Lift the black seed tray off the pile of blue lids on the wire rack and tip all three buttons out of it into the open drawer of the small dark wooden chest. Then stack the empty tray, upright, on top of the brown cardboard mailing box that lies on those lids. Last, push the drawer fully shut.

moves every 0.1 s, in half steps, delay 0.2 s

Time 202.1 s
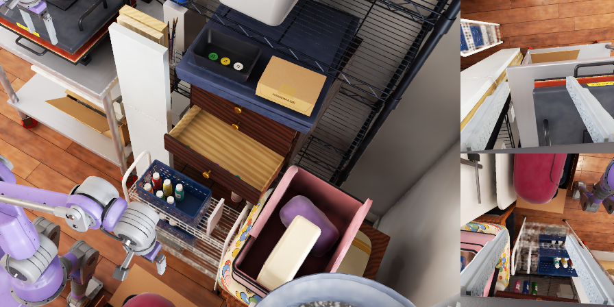C559 R475777336500600500413500549080e383745370 L377777515500600500413500549080e334759439

hold
R500494500 L500494500e500494500
R500482500e500482500 L500480500e499478499
R501466501e500466503 L501464501e496456493
R501454501e503456503 L502452504e497446494
R502446504e504454501 L502444504e500446500
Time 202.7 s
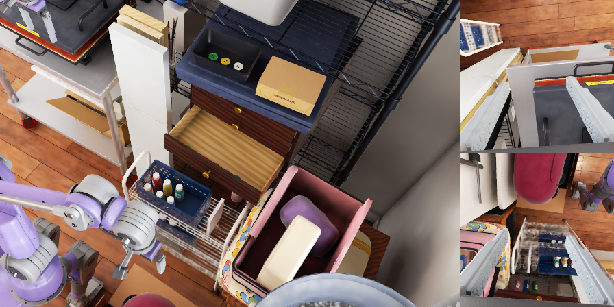C559 R475773335500600500413500549080e384741370 L377773515500600500413500549080e335755439

R500450503501500499500e502454504 L501448501e494436489
R500456500e500452506 L500454500501500499500e487426476
R501462499e500452506 L500460500e484422471
R500466500e499452507 L500466500500500500500e485424472
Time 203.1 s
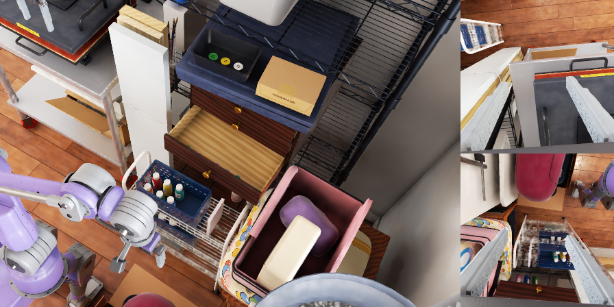C559 R475762336501600501413500549080e384731371 L377761516500600500413500549080e334741437

R500476500499500501500e496456510 L501480499e484428471
R499492499 L499498499499500501500e488458478
hold
L497502494
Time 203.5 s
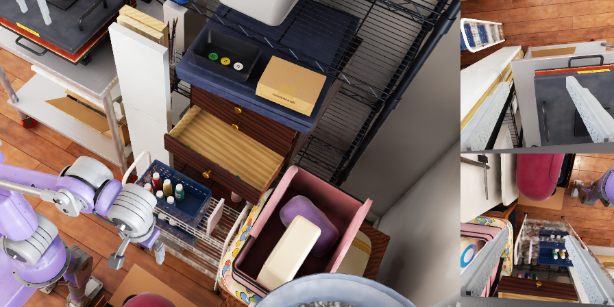C559 R476757336500600500413500549080e383722373 L378757516500600500413500549080e330727431

R497496494500500500500
hold
R506496514501500499496
R514486546511498494500
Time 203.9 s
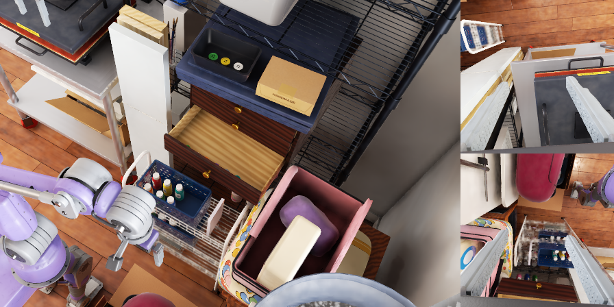C559 R475757335500600500413500549080e383723372 L377757515500600500413500549080e330728431

R519474576521496487491
R521466594526496484500
R524464603526496484496
R528464607526496484500
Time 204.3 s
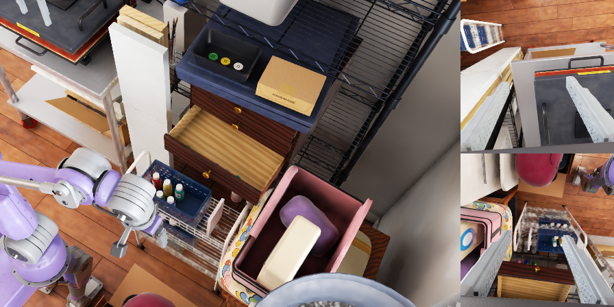C559 R479752349507599513412501547071e382723372 L377757515500600500413500549080e330728431

R530464605528496482495
R527464603528496482500
R524464603528498482496
R524466605526498484500
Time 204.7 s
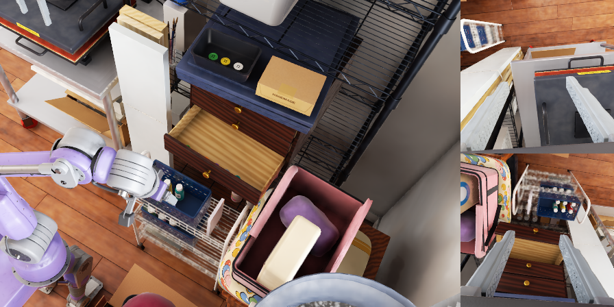C559 R484745372518593532410503544062e380723371 L377757515500600500413500549080e330728431

R524470605526496484496
R524472605526496484500
R521474606525496485496
R520476607524496487500
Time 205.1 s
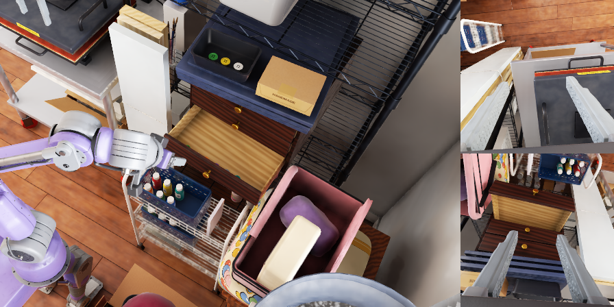C559 R489738395528583549410505543054e377723369 L377757515500600500413500549080e330728431

R520478607524496487496
R520480607522498485500
R520482607522498485496
R517484607521496487500
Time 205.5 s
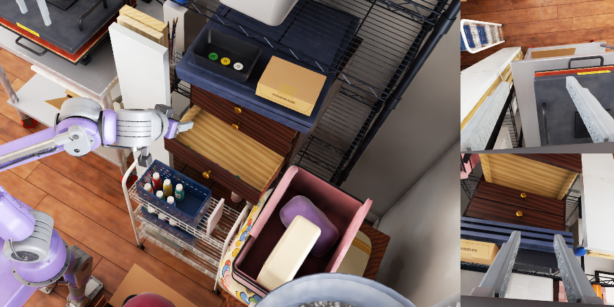C559 R493733418534571562409507542046e377723365 L377757515500600500413500549080e330728431

R517486607519496488496
R517490607519498488500
R517490607519498488496
R516490606519498488500
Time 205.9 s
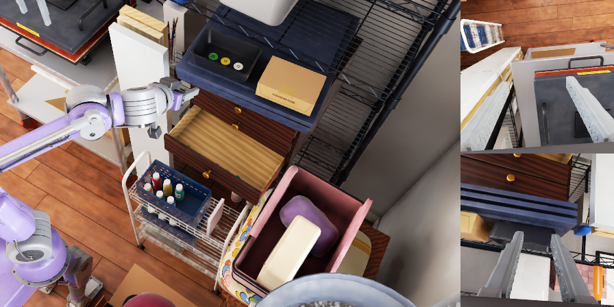C559 R497730441538558572409509541038e381722362 L377757515500600500413500549080e330728431

R516490606519498488497
R517490604519496488500
R517490601517496488497
R514490590515498490500
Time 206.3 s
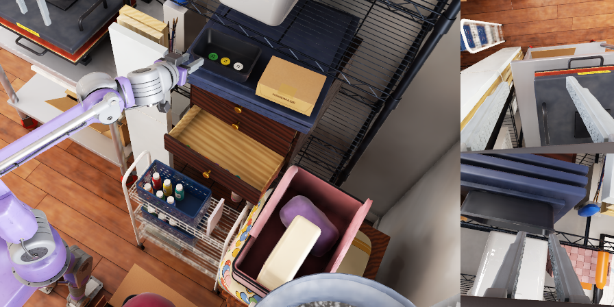C559 R500728464541544580409510540031e388721363 L377757515500600500413500549080e330728431

R510494570513498493500
R505496538507500496500
hold
hold
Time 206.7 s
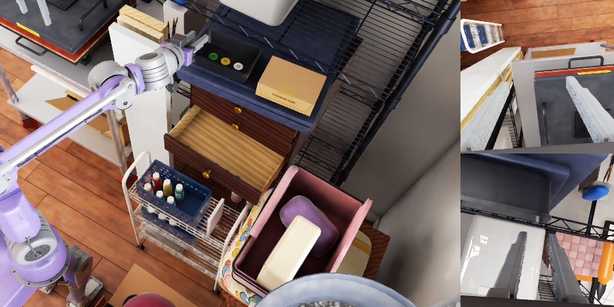C559 R502726479542535584409512540028e394721366 L377757515500600500413500549080e330728431

hold
hold
R500504503500500500496
R505516515
R511528529501498499496
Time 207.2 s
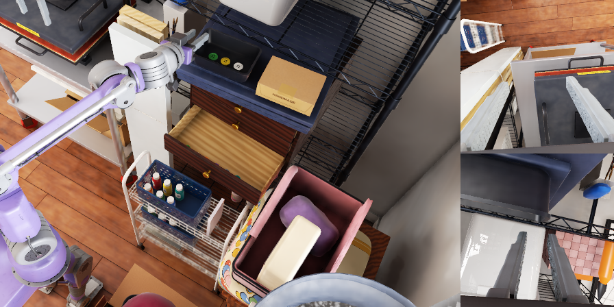C559 R502726479542534584409512541028e394721366 L377757515500600500413500549080e330728432

R512534534501498499496
R511536529
R506532520500500500496
R505524513500500500496
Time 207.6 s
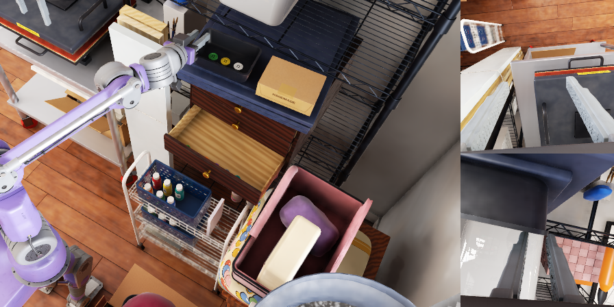C559 R504733485542534584409512540020e397722368 L377757515500600500413500549080e330728432

R503514506
hold
R500500500
R500498500500500500496
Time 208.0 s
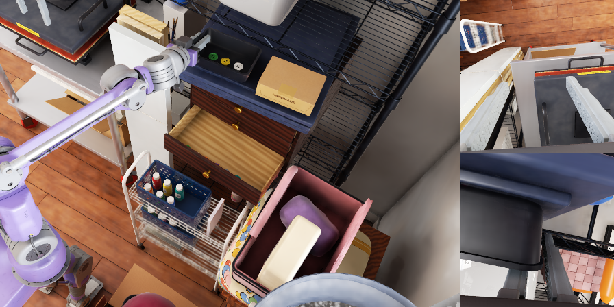C559 R505737487542533585409513540016e398722369 L377757515500600500413500549080e330728432

hold
R500500500500500500497
hold
R500500500500500500497
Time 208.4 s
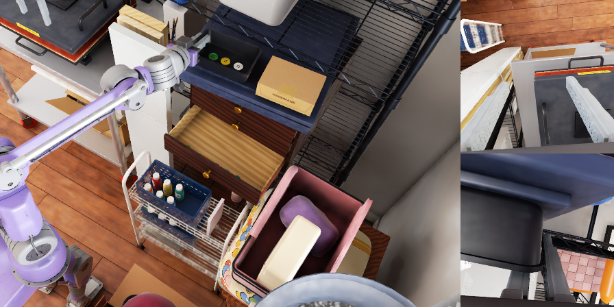C559 R505737487542533585409513540008e398722369 L377757515500600500413500549080e330728432

hold
R499500499500500500497
R496496493
R493490485
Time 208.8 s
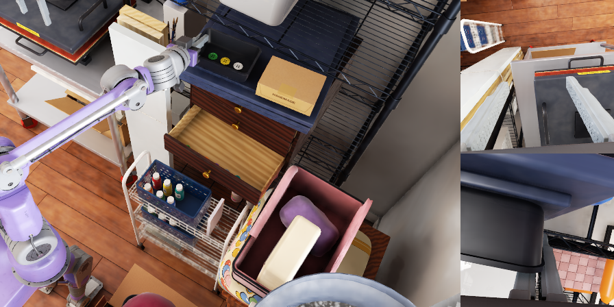C559 R505737487542533585409512540003e398722369 L377757515500600500413500549080e330728432

R490480479500500500505
R489472476
R489472473
R489478473
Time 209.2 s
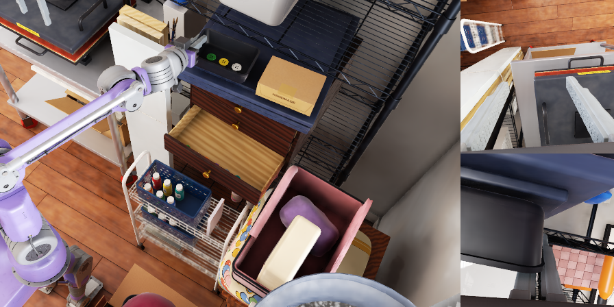C559 R503734484542533585409512540002e395722367 L377757515500600500413500549080e330728432

R493488485
R497496494
hold
hold
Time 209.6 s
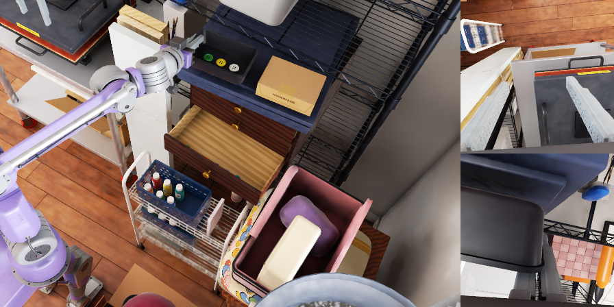C559 R501730479542533585409512540003e393721365 L377757515500600500413500549080e330728432

R484494468500506503500
R464488436502514507500
R448490415506518511500
R444500414507518515500
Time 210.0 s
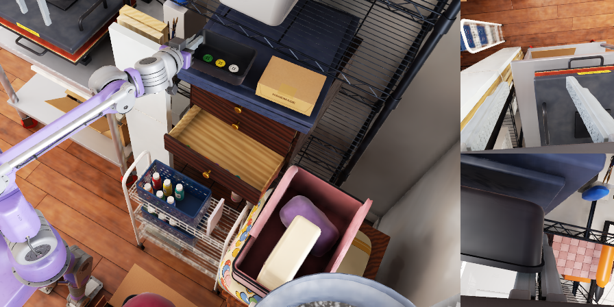C559 R499729475544534583410511543003e387721361 L378757515500600500413500549080e330728432

R450526436512514522500
R459552464518508528500
R469570490519504532500
R476576505519502532500
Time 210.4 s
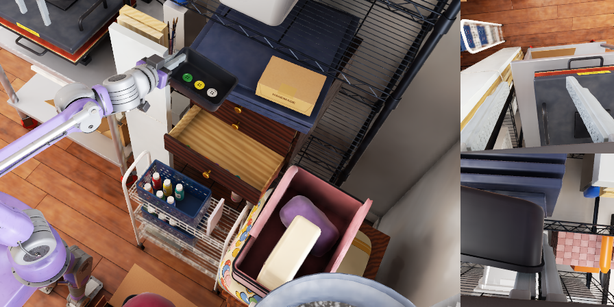C559 R488732459549534580416494553003e371724351 L377757515500600500413500549080e330728432

R480580509519500532500
R483582506519498532500
R487584502519498532500
R492582500519500532500
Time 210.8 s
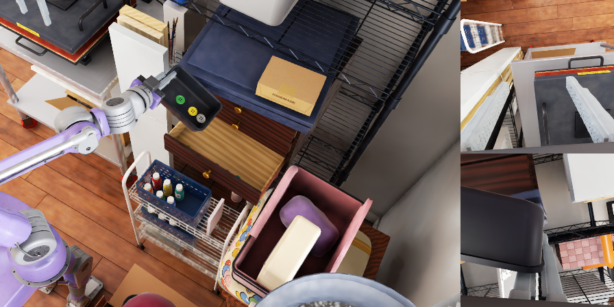C559 R483749460541532585421466551003e369725350 L377757515500600500413500549080e330728432

R496572504519500532500
R503560508519500532500
R515544514518500531500
R520528519518500531500
